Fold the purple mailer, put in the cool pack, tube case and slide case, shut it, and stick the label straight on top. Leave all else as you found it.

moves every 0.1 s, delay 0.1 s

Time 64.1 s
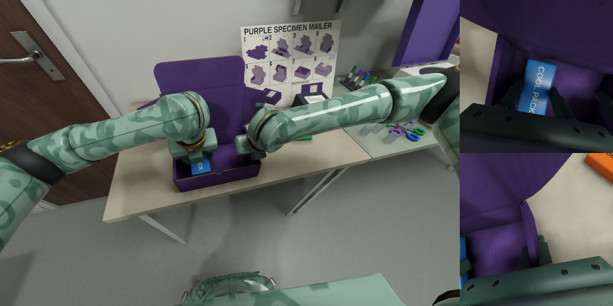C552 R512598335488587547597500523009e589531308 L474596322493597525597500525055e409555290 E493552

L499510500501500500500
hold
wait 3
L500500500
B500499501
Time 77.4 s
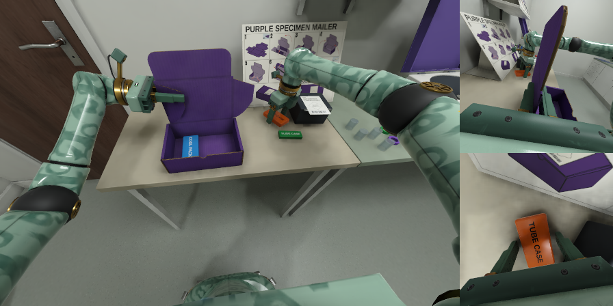C552 R545600380493599509580500560074e582540310 L466560351598517511512500401011e405576278 E493552

hold
R500499499500500500475
hold
hold
R501499500
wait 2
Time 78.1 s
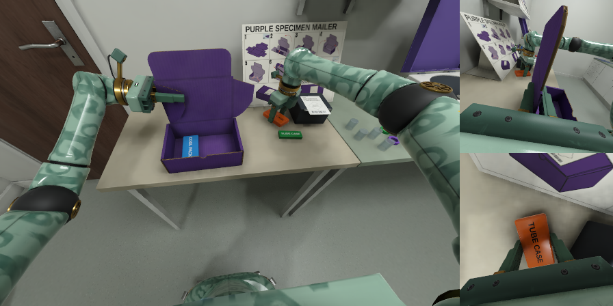C552 R545600380493599509580500560053e582540311 L467560351598517511512500401011e405576278 E493552

R500487498
R500466497
R502455486500503500500e518474494
R504463467500507500500e535475486
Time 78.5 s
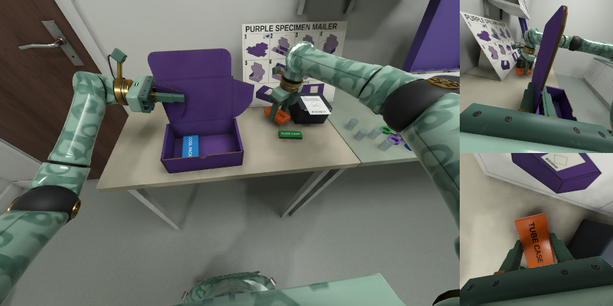C552 R546594380493599510580500560053e583537310 L466560351598517511511500401011e405576278 E493552

R506474452500510500500e543479480
R505478448499511500500
R491482452499510500500
R470489461499507500500
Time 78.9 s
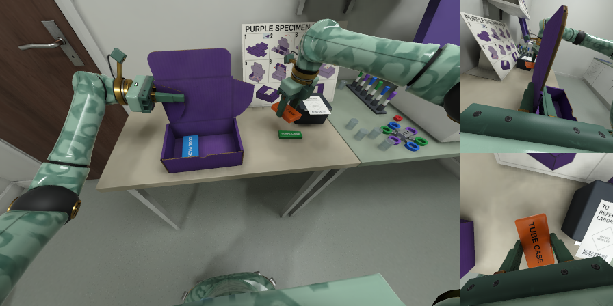C552 R547580363494599512587499549053e599527303 L466560351598517511511500401011e405576278 E493552

R455495467499505500500
R451496469499505500500
R451496469500505501500
R451495470500505501500
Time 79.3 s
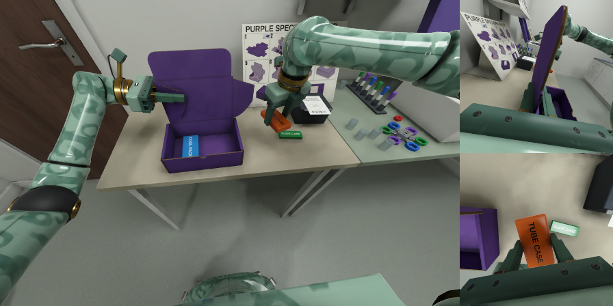C552 R532577348496599511591499540053e596522304 L467560351598517511512500401011e405576278 E493552

R449497476500507500500
R446499486500510500500
R444500492500512501500
R443500494500513501500
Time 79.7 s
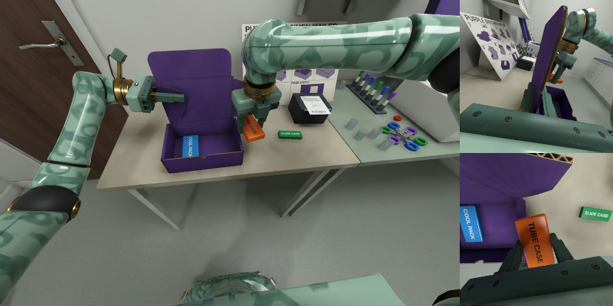C552 R510577338497599511595499530053e580517310 L467560351598517511512500401011e405576278 E493552

R453509496501511501500
R470527497501507500500
R486540503
R495543512500501501500
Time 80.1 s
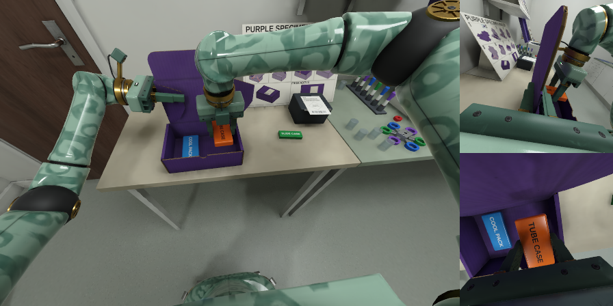C552 R491582336499599512599499515053e561517313 L467560351598517511512500401011e405576278 E493552

R498537513
R500527507
R501515502
hold
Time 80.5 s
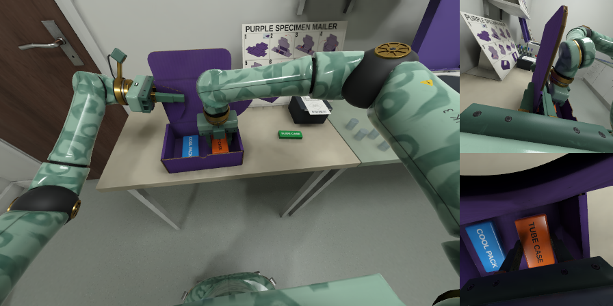C552 R489597340498599511599500514053e557528314 L467560351598517511512500401011e405576278 E493552

hold
hold
R501500499500500500510
R501500499500500500508
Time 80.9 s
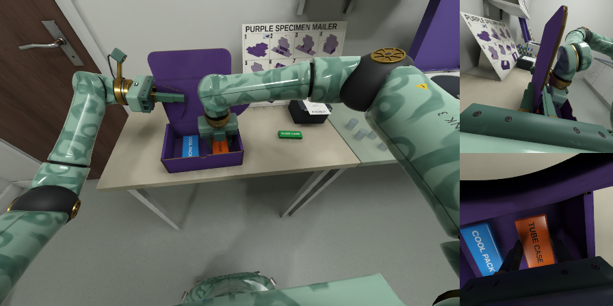C552 R489599341498599511599500514053e558529314 L467560351598517511512500401011e405576278 E493552

R501496499
R501479496
R501460492
R502450490
